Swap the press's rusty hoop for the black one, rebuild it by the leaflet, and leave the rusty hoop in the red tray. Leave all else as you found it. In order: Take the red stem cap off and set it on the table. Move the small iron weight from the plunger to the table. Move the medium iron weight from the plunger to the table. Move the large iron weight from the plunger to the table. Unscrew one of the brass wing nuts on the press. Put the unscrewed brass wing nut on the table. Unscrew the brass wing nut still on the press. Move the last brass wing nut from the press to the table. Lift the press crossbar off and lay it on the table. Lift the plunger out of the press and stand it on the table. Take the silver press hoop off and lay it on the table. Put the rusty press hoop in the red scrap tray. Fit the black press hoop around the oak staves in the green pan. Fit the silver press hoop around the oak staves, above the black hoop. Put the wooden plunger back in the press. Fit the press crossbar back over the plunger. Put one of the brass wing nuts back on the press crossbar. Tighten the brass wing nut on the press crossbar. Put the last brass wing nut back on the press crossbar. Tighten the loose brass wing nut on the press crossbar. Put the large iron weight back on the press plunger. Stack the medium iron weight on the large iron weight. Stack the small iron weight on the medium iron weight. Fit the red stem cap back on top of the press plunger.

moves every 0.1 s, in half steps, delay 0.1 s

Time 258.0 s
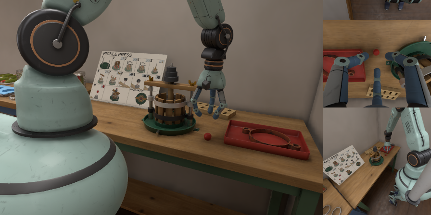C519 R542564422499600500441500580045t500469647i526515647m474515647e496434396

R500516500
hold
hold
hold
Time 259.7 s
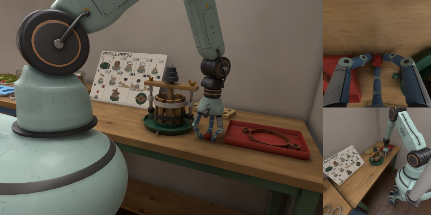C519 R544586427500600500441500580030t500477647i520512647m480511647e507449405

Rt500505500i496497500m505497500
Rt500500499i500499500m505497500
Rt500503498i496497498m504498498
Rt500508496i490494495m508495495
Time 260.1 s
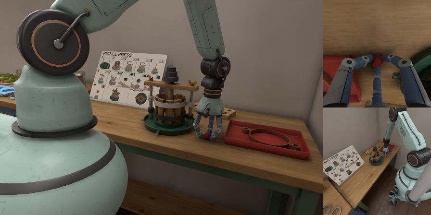C519 R544586427500600500441500580024t500480647i518511648m484509648e507449405

Rt500512496i486492493m511494493
Rt500509497i489494495m509495496
R500498500i489493495m508495496
R500488500
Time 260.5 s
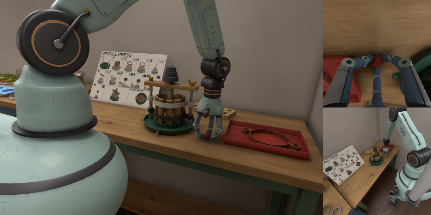C519 R544586427500600500441500580022t500481647i517511647m486508646e507449405

R500474500
R500458500
R500444500
R498428502
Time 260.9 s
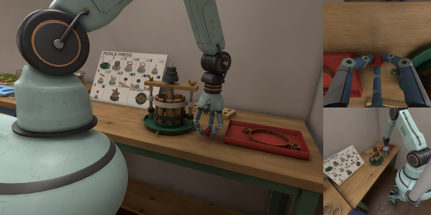C519 R544581427500600500441500580022t500481647i517511647m485508646e505446404

R495412505
R488402513i489492494m510495495
R481400518t500509496i487491493m511494494
R477400523t500511495i486490492m512494493
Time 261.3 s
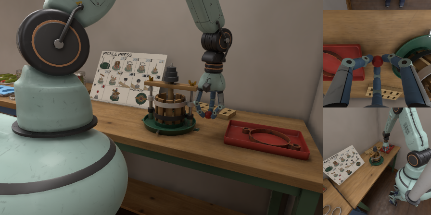C519 R543563428500600500441500581022t500481647i517511647m485508646e495435399

R472404528i485490492m512493493
R465408534
R460410539m512494494
R456414542i486490492
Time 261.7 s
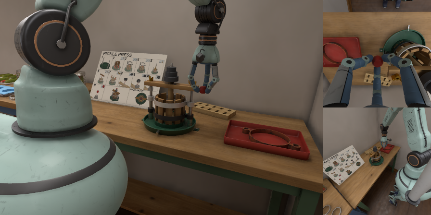C519 R537542434501600500441500581021t500481646i517510647m486508646e483425394

R451420546
R447426549
R444430553
R440438556
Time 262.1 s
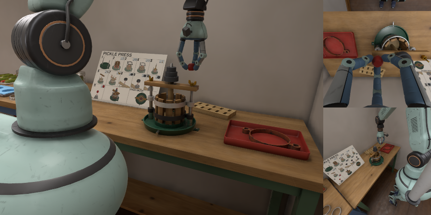C519 R526524444501600500441500581021t500481646i517510647m486508646e472420391

R438452558
R447480551
R460506539
R477524521
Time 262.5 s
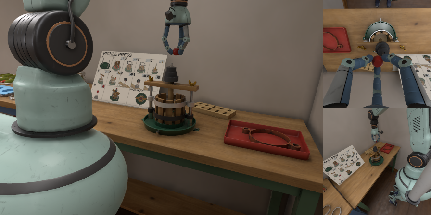C519 R514514456501600500441501581021t500481646i517510647m486508646e466419392

R491530509
R498520502
hold
Ri485490492m511494495
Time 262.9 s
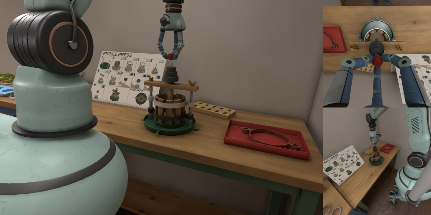C519 R510519459500600500441500581021t500481646i517510647m486508646e467420394

hold
hold
R502508498
R504516499
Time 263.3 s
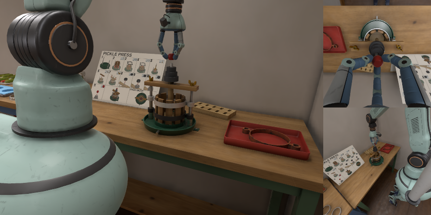C519 R510519459500600500441500581021t500481646i517510647m486508646e467420394

R502520500
R500520500
R500512500
R500504500
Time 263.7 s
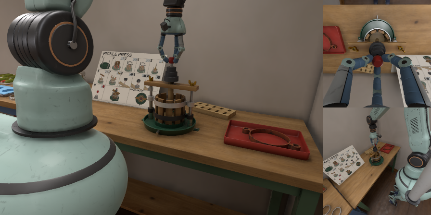C519 R511522459500600500441500581021t500481646i517510647m486508646e468421395

hold
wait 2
R500506500
R500510500t501508496i489492494m508495496
Rt500503499i496497498m503498499
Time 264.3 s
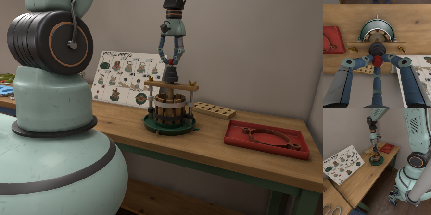C519 R511524459500600500441500581021t500481646i517510647m486509646e468421396

R500502500t500499500i501500500m499501500
Rt500497500i503502500m497502500
Rt500495500i504502500m496503500
Rt500488500i510505500m488507500
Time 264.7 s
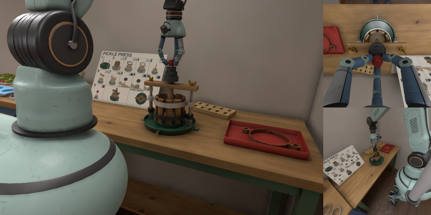C519 R511524459500600500441500581026t500479647i519512647m483510646e468421396

Rt500491500i507504500m490506500
Rm493504500
Rt500499500
hold
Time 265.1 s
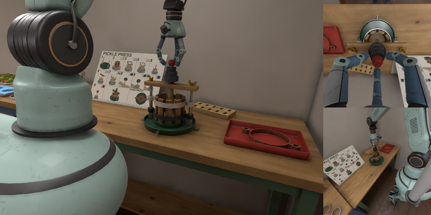C519 R511524459500600500441500581046t500469647i527516647m474516646e468421396

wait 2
R500482500
R500464500t500506500i494497500m505497500
R498464500t500512500i489494500m510494500
R498474500t500512500i489493500m510494500
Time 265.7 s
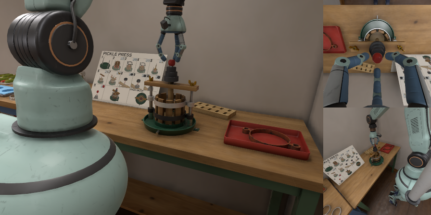C519 R511520459500600500441500581041t500472647i525515647m476514647e467420395

R500486500t500511500i490494500m510494500
Rt500504499i495497498m504497499
Rt500504500i496498500m503498500
Rt500503499i495497498m504498498
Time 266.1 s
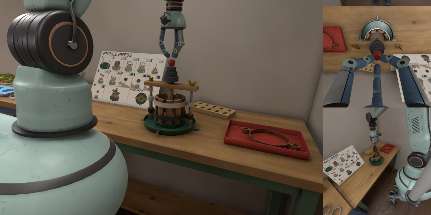C519 R511517459500600500441500581017t500484646i514508646m485508646e467420394

Rt500507497i491495496m509495496
Rt500502499i498499499m502499499
Rt500504499i496497498m504497498
R500502500t500498501i502501501m498501501
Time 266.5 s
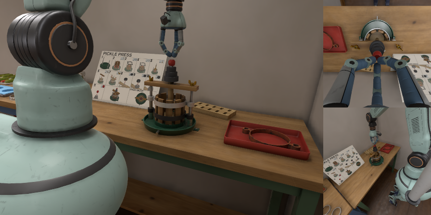C519 R511517459500600500441500581005t500488645i508505644m491506644e467420394

R500510500t500497501i504502502m497502502
R500518500t500496502
R500518500t500498501
R500516500
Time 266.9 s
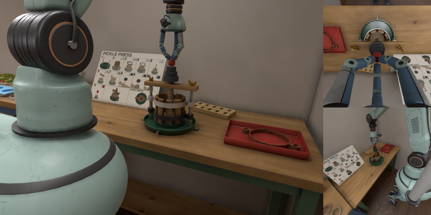C519 R511520459500600500441500581012t500486646i511506646m488507646e467420394

R500516500
R500518500m500500501
R500522500
R500526502t500503500i495496498m505497498
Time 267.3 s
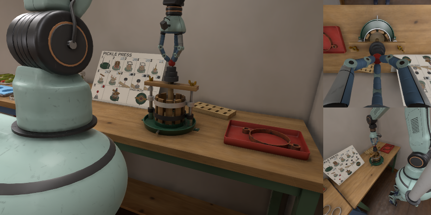C519 R511521459500600501441500581014t500486646i513508646m487508646e467420395

R500526502t500504499i493495497m506496497
hold
hold
R500510500
R500496500t500503499i494496498m505497498
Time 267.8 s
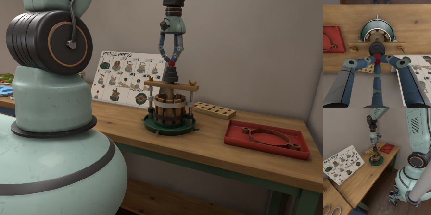C519 R511521458500600501441500581013t500487645i513508646m487508646e468420395

R500488502t500501499i498499499m502499499
R500482502t500499500i501501500m499501500
R500486500t500496500i505503500m495503501
Rt500485501i514508501m486508501
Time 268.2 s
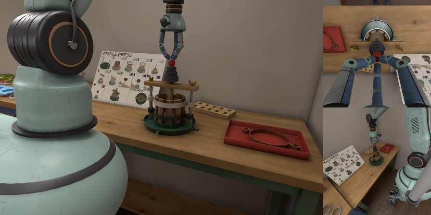C519 R511519459500600500441500581012t500487645i512508646m488507646e467420394

Rt500485501i513507500m487507500
Rt500488501
Rm494503500
hold
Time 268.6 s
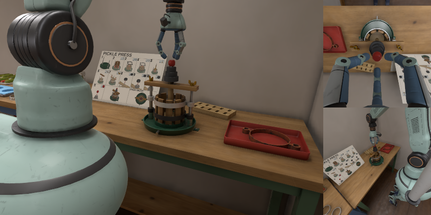C519 R511518459500600500441500581042t500471646i525515646m476515646e467420394

Rt500499500
hold
R500502500
R500512500
R500524500t500505500i497498500m503498500
R500528500
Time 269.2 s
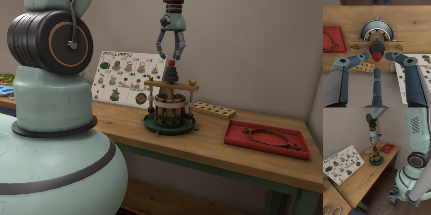C519 R511519459500600500441500581045t500470647i526515646m474516646e467420394

R500524500t500505500i497498500m503498500
R500512500t500505500i496498500m503498500
Rt500505500i496498500m503498500
R500500500t500505500m503498500
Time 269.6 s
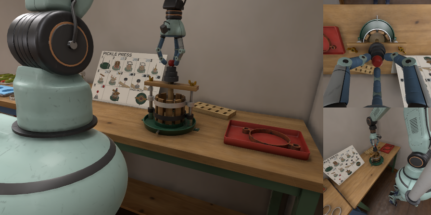C519 R511524459500600500441500581036t500476647i523513646m477514646e468421396

Rt500505500i496498500m504498500
Rt500501500i497498500
Rt500499500i497498500m504498500
Ri496498500m504498500
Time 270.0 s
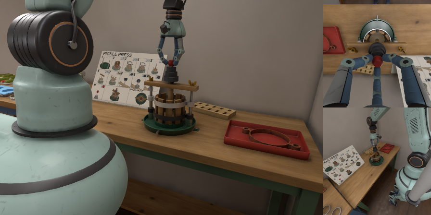C519 R511524459500600500441500581027t500480647i519511646m481511646e468421396

Ri501500500
Ri501500500m504498500
Rt500504498i496498498m503498498
Rt500508497i490494496m508495496
Rt500509497i488494495m509495495
R500498500t500509497i488493495m510494495
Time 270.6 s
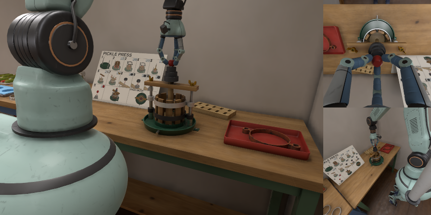C519 R511524459500600500441500581023t500480646i517510646m484509646e468421396

hold
R500496500m511494495
hold
Rt500509496i488493494m511494494
Rt500511495i486492493m513493493
Rt500512495i485491492m514492492
Rt500512494i484490491m515492491
R500500500
Rt500508497i490494495m510495495
R500500500t500503499i496498499m503498499
Rt500499500i501501500m499501500
Rt500497500i503502500m497502500
Rt500495500i504502500m496502500
Rt500489500i510505500m490506500
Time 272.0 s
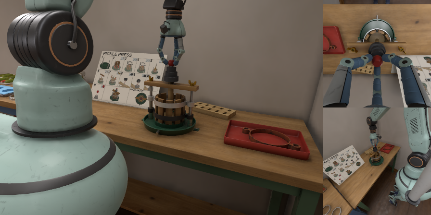C519 R511524459500600500441500581027t500478647i519511647m483510646e468421396

Rt500492500i508504500
Rm494504500
Ri502501500
hold
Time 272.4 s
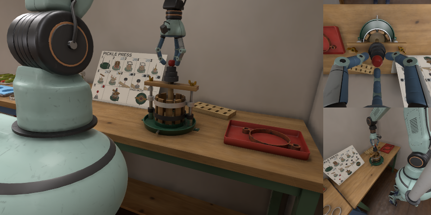C519 R511524459500600500441500581045t500470647i527515647m474516646e468421396

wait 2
R500486500t500488500i510506500m489506500
R500472500t500478500i519511500m480511500
R500458500t500480500
R499448496
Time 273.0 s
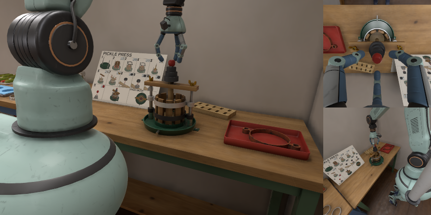C519 R511520459500600500441500581073t500455647i538522647m462522647e467420395

R494444483
R486444466
R474450442
R464460420
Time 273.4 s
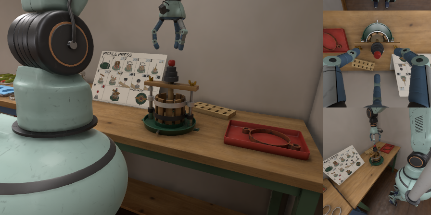C519 R509508454500600500441500581089t500448647i545526647m454526646e463417389

R460470408
R460478408
R466486425
R475492446
